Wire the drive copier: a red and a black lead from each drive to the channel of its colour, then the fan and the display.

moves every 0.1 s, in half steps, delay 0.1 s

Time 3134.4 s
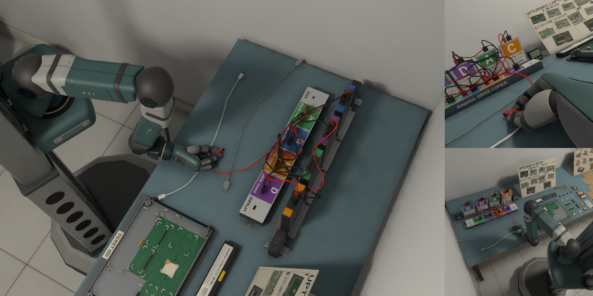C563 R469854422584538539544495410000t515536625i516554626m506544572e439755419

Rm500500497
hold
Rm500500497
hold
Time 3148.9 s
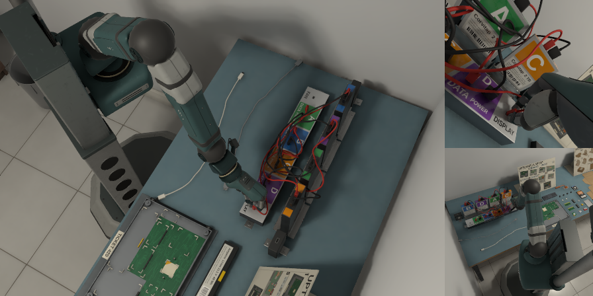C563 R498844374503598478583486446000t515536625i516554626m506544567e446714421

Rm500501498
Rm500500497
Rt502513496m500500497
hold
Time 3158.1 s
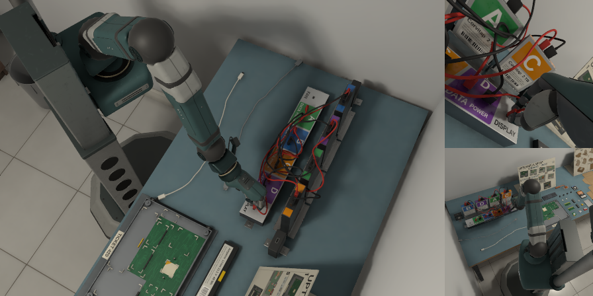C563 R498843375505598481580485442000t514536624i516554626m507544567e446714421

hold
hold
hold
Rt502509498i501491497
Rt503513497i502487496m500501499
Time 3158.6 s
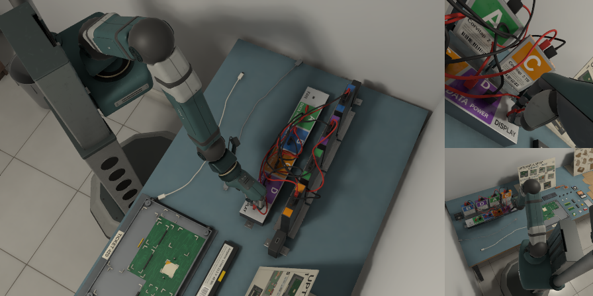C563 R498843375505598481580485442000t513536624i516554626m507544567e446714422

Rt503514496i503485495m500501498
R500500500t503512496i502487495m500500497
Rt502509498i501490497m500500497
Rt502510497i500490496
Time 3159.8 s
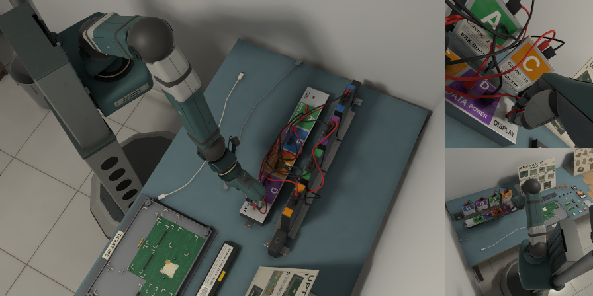C563 R498842375505598481580485442000t513536625i516554626m506545565e445713422

R500492500
R500492500
R500494500500500500500
R500496500
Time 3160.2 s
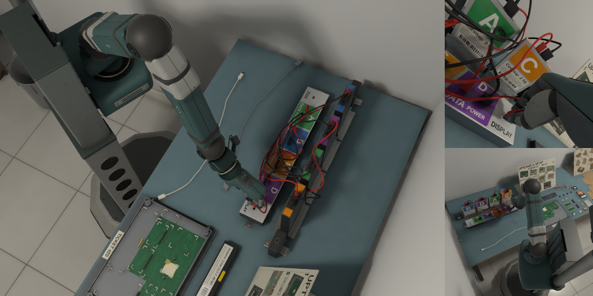C563 R498840375506598481580484442000t514536625i516554626m506545565e445712423

R500496500
R499496502
hold
hold
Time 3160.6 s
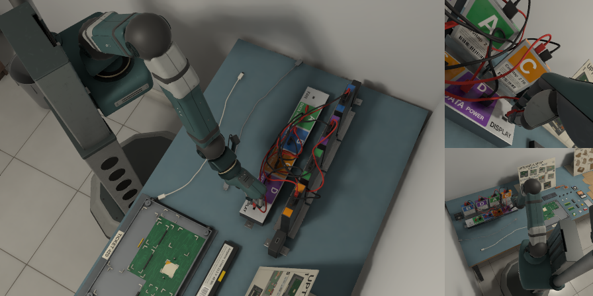C563 R498840375506598481580484442000t514536625i516554626m506545565e444711423

hold
R499502497502502501500
R500506496504504500500
R498508495506504501500
R498508495506504501500
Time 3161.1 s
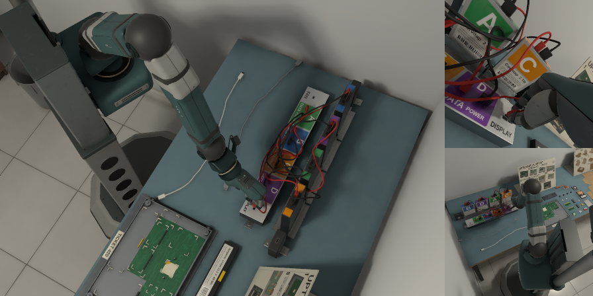C563 R498841374505599484578486440000t514536625i516554626m506545565e445712422

R499506497
hold
R500500500500500500500
hold
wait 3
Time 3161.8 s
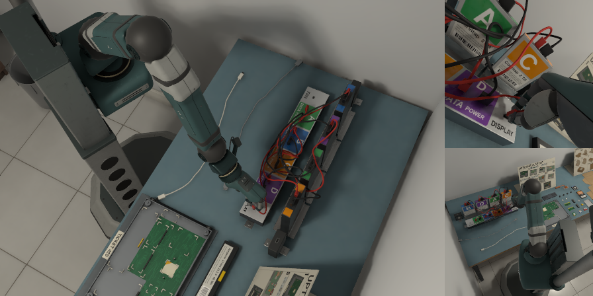C563 R498842374504599485578487438000t514536625i516554626m506545565e445712422

hold
R498502499
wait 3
R500502500
hold
R500504500
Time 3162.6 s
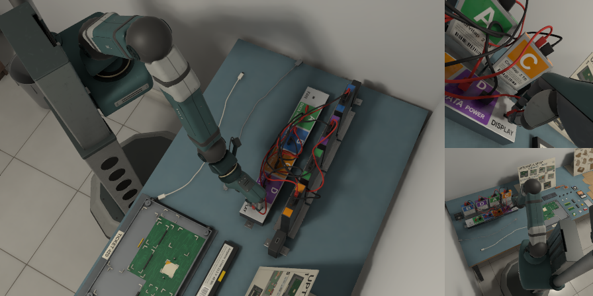C563 R498842374504599485578488438000t514536625i516554626m506545565e445713421

R500504500
R500504500
hold
hold
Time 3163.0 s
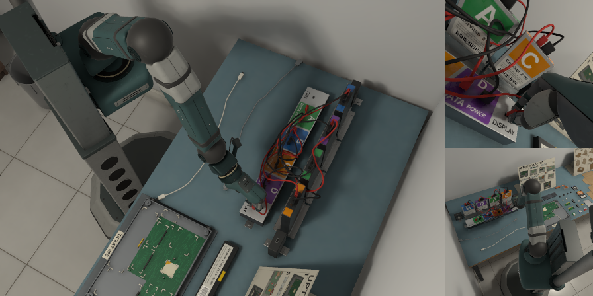C563 R498843374504599485578488438000t514536625i516554626m506545565e445713421

hold
R500504500
R500506500
hold
Rt502509497i501491497m500499501
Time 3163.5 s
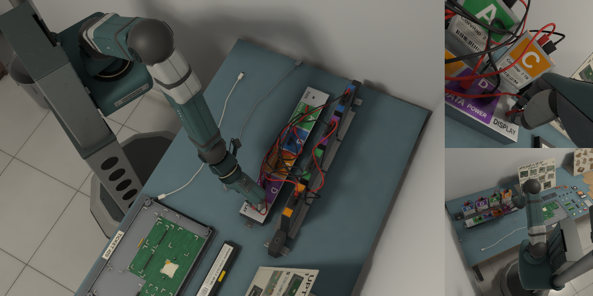C563 R498843374504599485578487438000t514536625i516554626m506545565e446714421

Rt502511497i502490497m500499500
Rt502509498i501492498
R500502500t502510498i502491497
R500504500t502511497i501490497m500501499
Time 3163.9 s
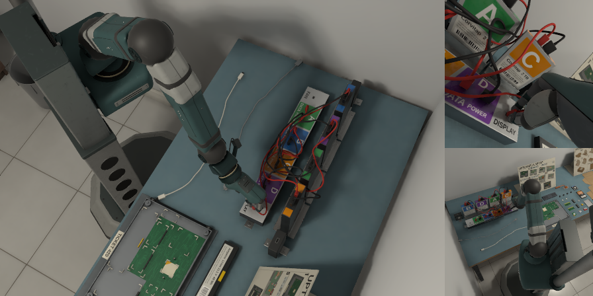C563 R498843374504599485578487438000t514535625i516553626m506544565e446714421

R500508500t503513496i502489496
Rt503515495i502487495m500501498
Rt503516495i503486495
Rt502516495i502485494
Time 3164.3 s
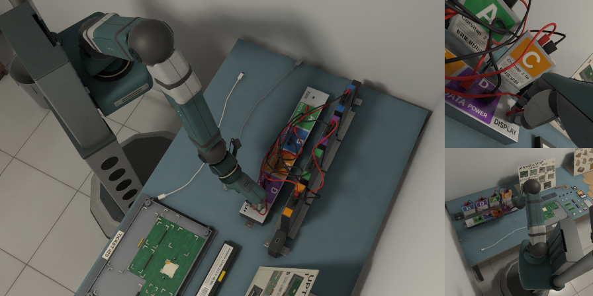C563 R498844374504599485578487438000t514536625i517553626m506545564e446714421

hold
R500504500i501486495
R500500500t502514496i502488496
R500494500t502512496i502489496
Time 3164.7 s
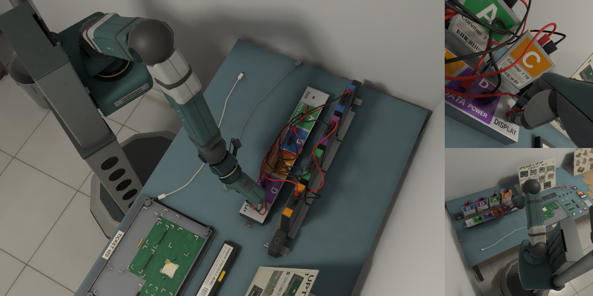C563 R498844374504599485578487438000t513536625i516553626m506545563e446714421

Rt503512497
Rt502509498i501493498m500500501
Rm500499502
Rt502512497i501494498m500499503
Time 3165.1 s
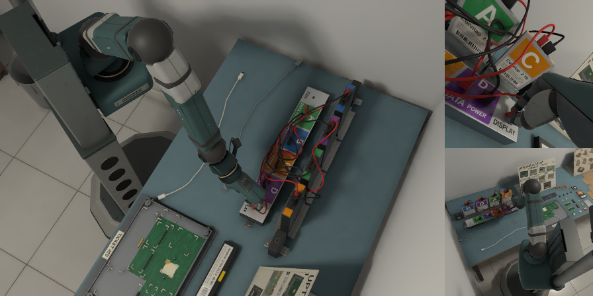C563 R498843374504599485578488438000t513534626i517552626m506545564e445714421

Rm500499503
Rm500500503
hold
hold
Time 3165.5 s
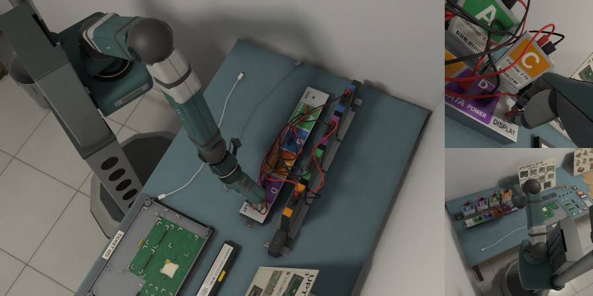C563 R498843374504599485578488438000t513535625i516553626m506544567e445714421

R502500501
R505500503
hold
R503500504
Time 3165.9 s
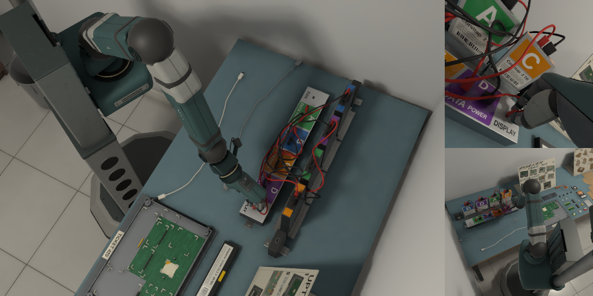C563 R498843374504599486578488438000t513535625i516553626m506544568e446714421

hold
R503500504
hold
R502500501500500500500
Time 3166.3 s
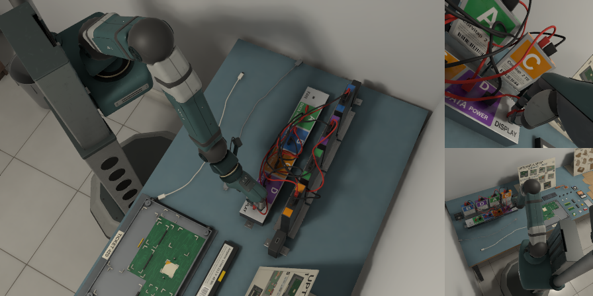C563 R498843375505599486578488439000t513535625i516553626m506544568e446714422

R502500501
hold
hold
Rt503514497i502488496
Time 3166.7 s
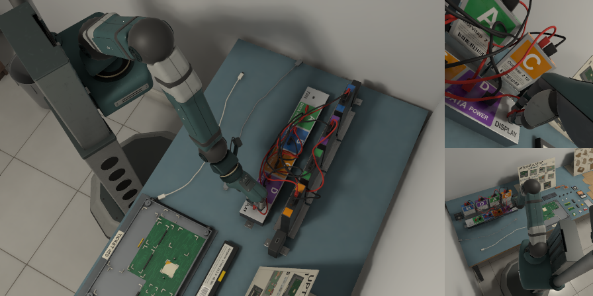C563 R498843375505599486578488439000t513535625i516553626m506544568e446714422

Rt504518495i503484494m500500498
Rm500500497
R500500500
Ri501484494m500500497
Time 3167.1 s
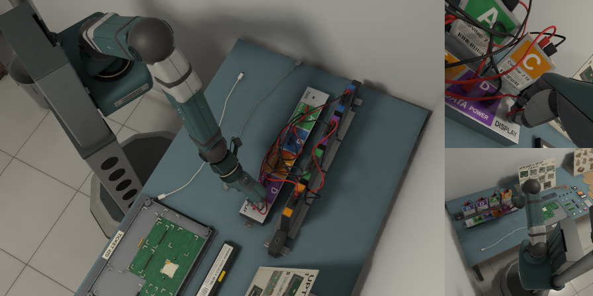C563 R498843375504599486578488439000t513536626i519553626m506544565e446714421

hold
hold
Rt503516495i502486495m500501499
Rt503511497i502491497
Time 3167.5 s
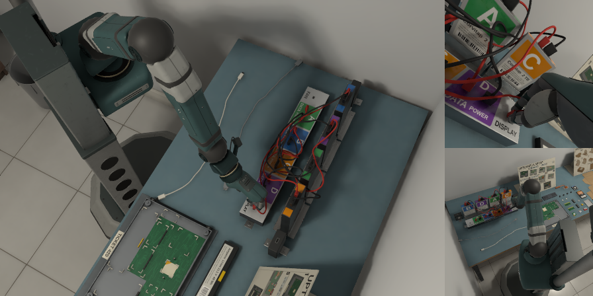C563 R498843375504599486578488439000t513535626i516552626m506545563e446714422

R502496501m500500501
R502494501m500499502
R502494501t503513497i501491497
R500494500t503515496i501489496
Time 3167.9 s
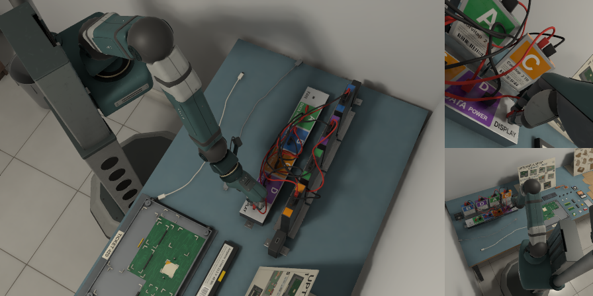C563 R498842375505599486578488439000t513534626i517552626m506544565e445713422

R500492500t503516496i501488496
R502492501t503515496i501490497m500501499
R502494501t503514496i501492497
R500494500m500500501
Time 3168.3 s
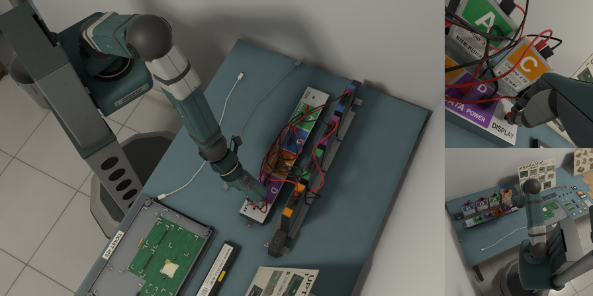C563 R499841375505599486578487439000t512534626i517551625m506545564e445712422

R498494499
hold
R500498500
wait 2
R491488509501498503500
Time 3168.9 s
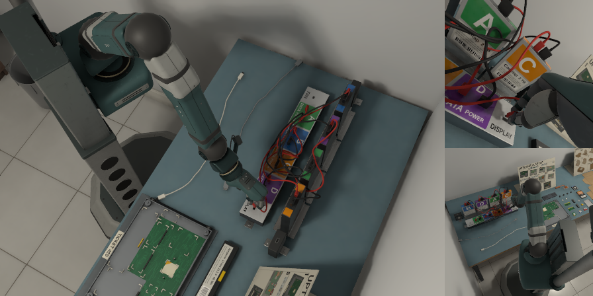C563 R499840375505599486578488439000t512534626i517551625m506544565e444711423

R482476518499496506500
R475468530497492505500
R470464543499492506500
R472464564504494502500
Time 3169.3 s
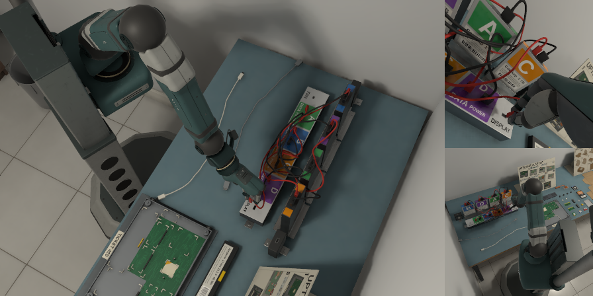C563 R494835380502599485581490442000t512534626i517551625m506544565e440704428

R474466583505496498500t504516496i502491497
R486472593510498494500t504517495i502489496m500500499
R503476597513498491500t504518495i502488496
R522482597514498489500t504519495i502487495m500501498
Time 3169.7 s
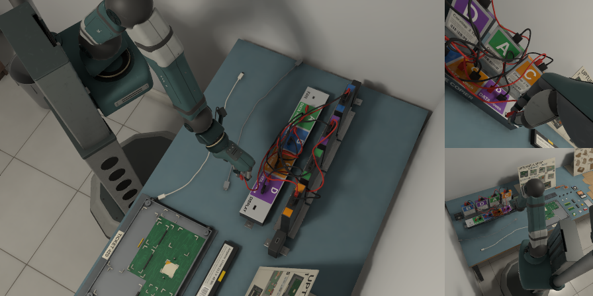C563 R490828397505599490582490443000t512534626i517550625m506544565e436696438

R536486595517498488500t504521494i502486494
R546488593519498489500i502485494
R549488592519498489500m500500499
R545490595519498489500
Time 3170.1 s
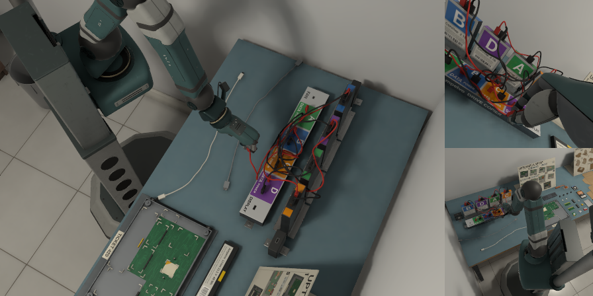C563 R498825417513599501582490443000t512536626i516552626m506545563e437694447

R539490590518498491500
R524494560512498494500
hold
R504500506501500498500t504517495i503485495
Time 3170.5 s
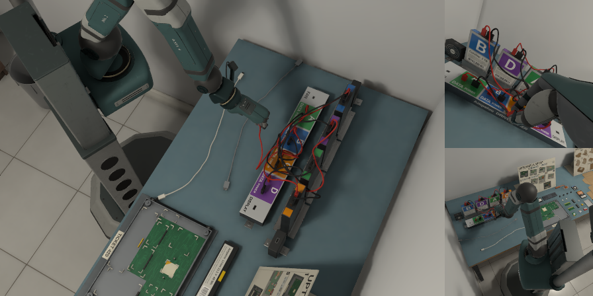C563 R504823432518598511582491443000t512536626i517552626m506545563e438693452

Rt504514496i502489496
Rt504513497i501490497m500500501
Rt503513497m500499502
Rm500499503
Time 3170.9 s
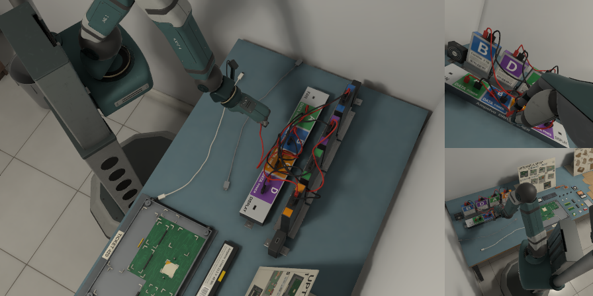C563 R505823432518598511582491443000t512534626i518551626m506545563e438693452

B497500500
B487500500
B472500500
B458500500
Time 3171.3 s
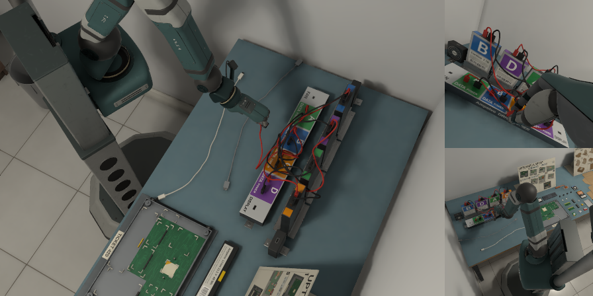C563 R502823430518598511582491443000t512535626i517553626m506544565e434694448

B448500500
B442500501
B439500501
B440500500
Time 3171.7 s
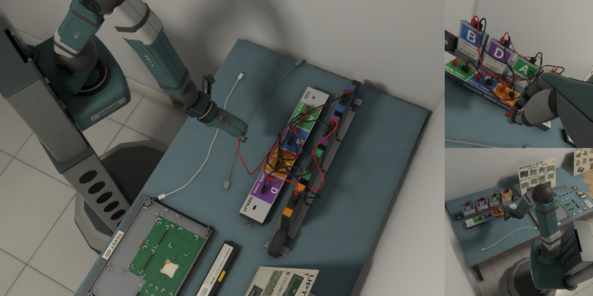C563 R483823417518598511582491443000t512535626i517553626m506544565e415694435

B445500500
B455500500
B467500500
B481500500
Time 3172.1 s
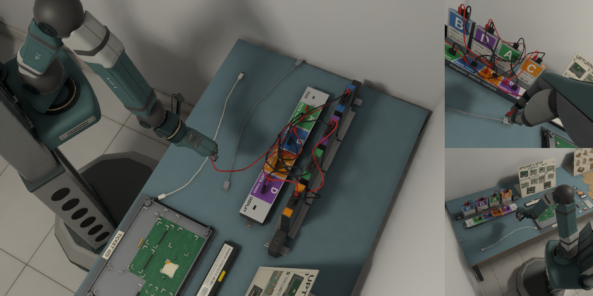C563 R465823404519598511582491443000t512535626i517553626m506544566e398694423

hold
hold
hold
hold
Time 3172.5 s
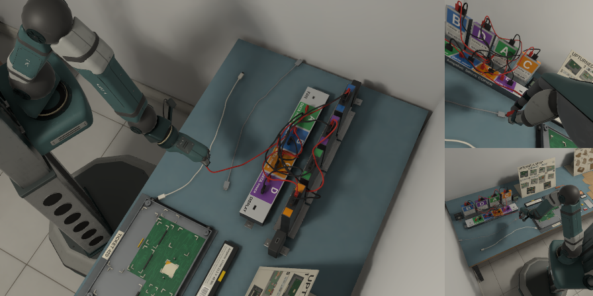C563 R463823403518598511582491443000t512535626i517553626m506544566e397694422

hold
hold
hold
R529510476498502499500
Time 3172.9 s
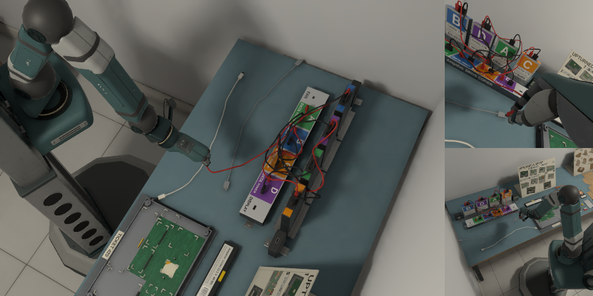C563 R463823403518598511582491443000t512535626i517553626m506544566e397694422

R558520453
R572526442497504501500
R569524440t503514496i501488496
R566522441496504498500t503515495i501487495m500500499
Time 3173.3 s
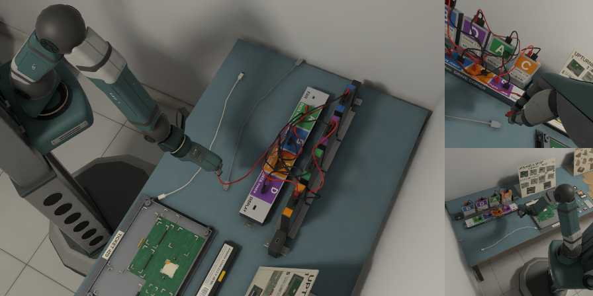C563 R475827394518598510581491442000t512535626i517553626m506544566e406701417

R566522441496502500500t504516495i502486495m500501498
R566520441t504518495i502485495
R563518444497502501500t505520494i503485494
R551524454497502501500t505521494m500500499
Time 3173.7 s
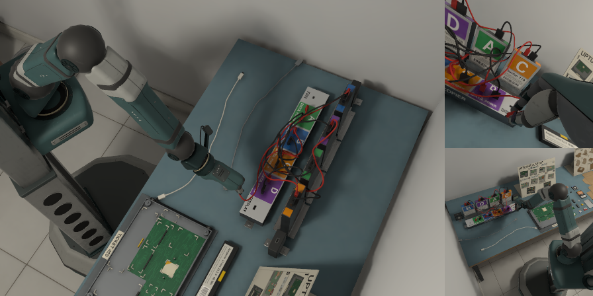C563 R489832381517598507580490441000t511534626i517551625m506545564e413710411

R539530465
R525532476
R513530486498500499500t504517495i498487495m500500499
R505518494t504513496i497490496
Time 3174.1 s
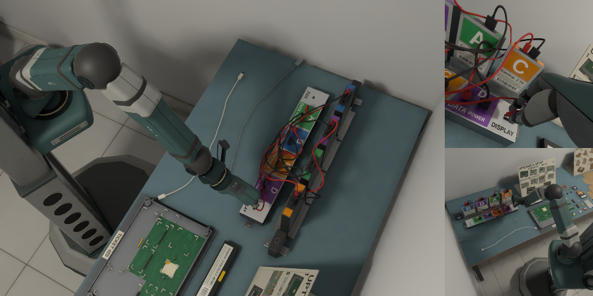C563 R497838375517598506580490441000t511536626i522551626m506545563e419718407

Rt504512497i497491497m500500501
R500500500m500499502
hold
Rm500499502
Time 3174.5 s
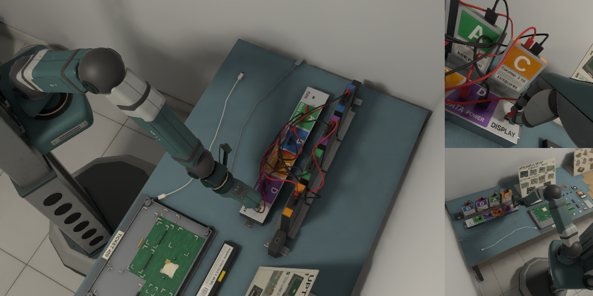C563 R497840374517598506580490441000t510535626i517551625m506545564e419719407

hold
R498500499503504499500
R498504495508510497500
R497506492512516497500
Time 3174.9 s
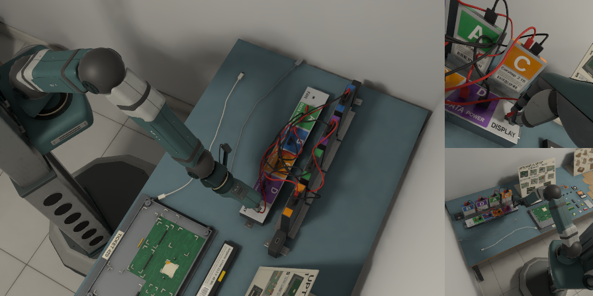C563 R497840374518598507579490439000t510534626i517551625m506544566e419719407

R498508490514518498500
R497506492514518498500
R496504494514518498500
R495502496515518496500
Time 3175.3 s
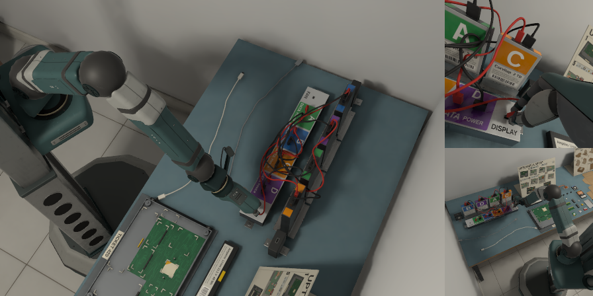C563 R497842373521597515570496429000t510534626i517551625m506544566e419720405

R495502496515518496500
R495502496512516497500
hold
hold
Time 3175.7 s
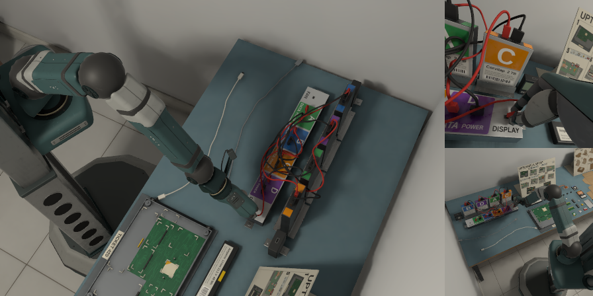C563 R496842372526594522561502421000t510534626i517551625m506544566e419720405

hold
R500498500
R500496500
hold
hold
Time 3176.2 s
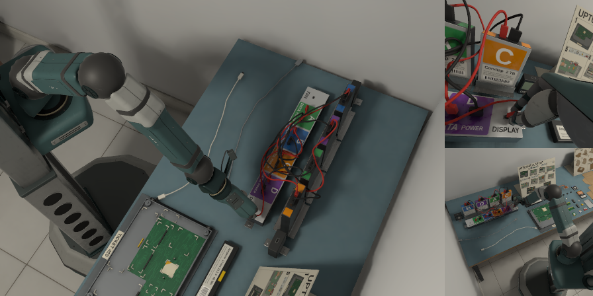C563 R496841372526594522561502421000t510534626i517551625m506544566e419720405

hold
R500502500
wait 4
R498502499
R498504499
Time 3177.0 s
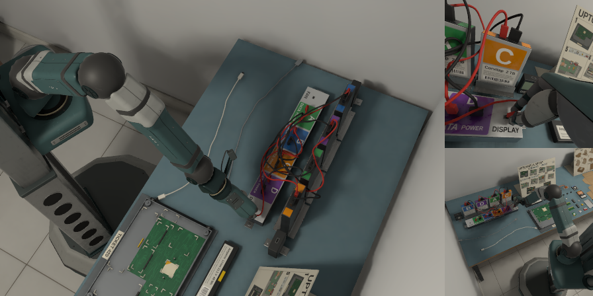C563 R496842372526594521561502421000t510534626i517551625m506544566e419720405

R500504500
R500502500
hold
hold
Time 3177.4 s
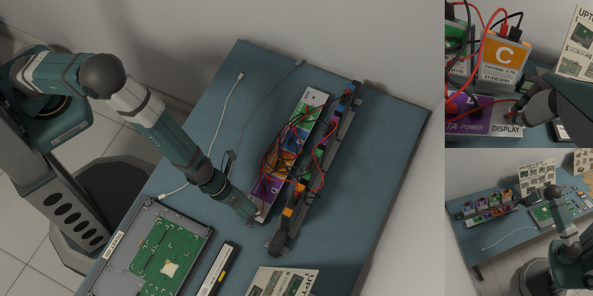C563 R496842372526594521561502421000t510534626i517551625m506544566e419720405

R500504500
R500506500
hold
hold
R500504500t505516496i501489496m500500499
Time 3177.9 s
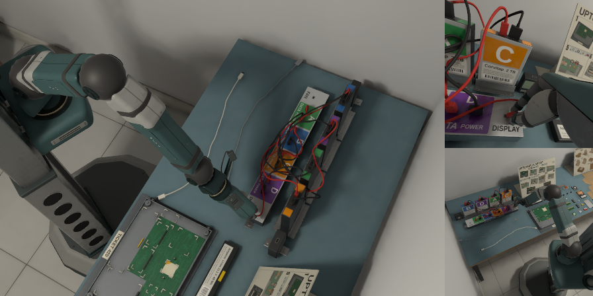C563 R496843372526594521561501421000t511534626i517551625m506544566e419721405

R500506500t505518495i502488495m500501498
Rt505519495i502487495
Rt506520494i503486494m500501498
Rt506520494i503485494
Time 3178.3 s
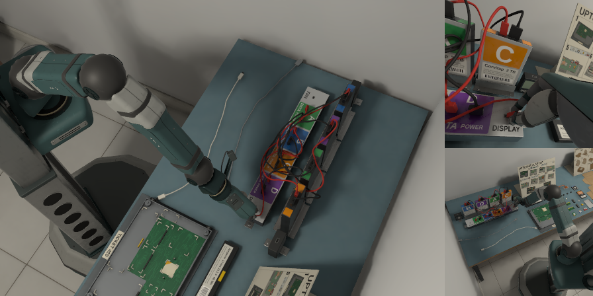C563 R496843372526594521561501421000t511535626i517551625m506545564e419721404

hold
R500504500
Ri494488495
R502502501
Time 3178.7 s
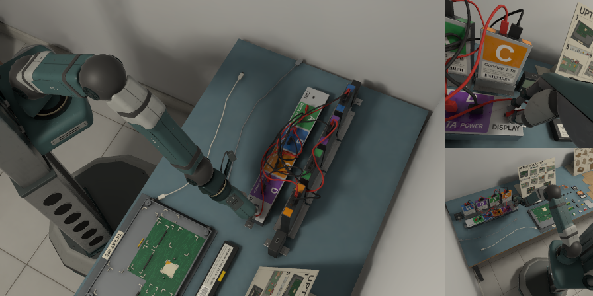C563 R496843372525594522561502421000t512536626i526548625m506545563e419721404

R502498501
R500496500
R499492497i500485494
R499492497
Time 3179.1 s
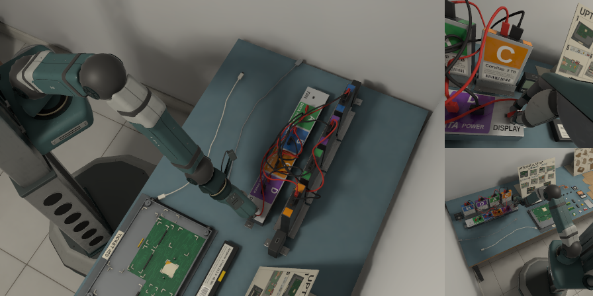C563 R496843372525594522561502421000t509536625i519550625m506545563e419720405

Rt507515496i500489496
Rt507513497i501493497
R500498500m500499501
Rm500499502
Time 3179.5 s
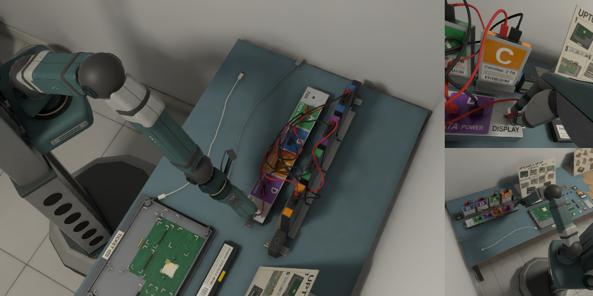C563 R496842372526594522561502421000t508535626i517549625m506545563e419720405

R501500498503500504500t508514497
R506500496507500512500
R509500495511500519500
R509500495510500520500
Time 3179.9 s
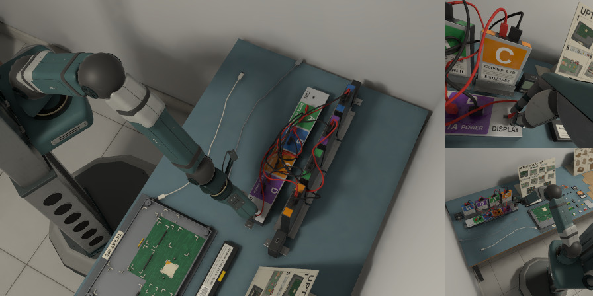C563 R496842372520595525560508421000t508534626i517549625m506544565e419721405

R505500498508500515500
R501500498505500509500
hold
hold
